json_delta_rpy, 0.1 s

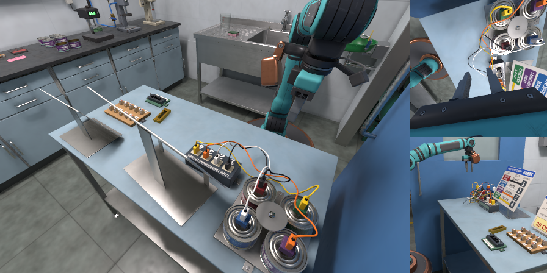R 616 323 289, 2 -8 -100, 96 29 0, 36. Base. Camera 1059 501 584, -45 -59 -67, -78 63 -2

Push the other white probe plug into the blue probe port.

{"arm": {"position": {"x": -11.3, "y": -3.6, "z": -0.2}, "rotation": {"roll": 0.9, "pitch": 0.1, "yaw": 0.2}}}
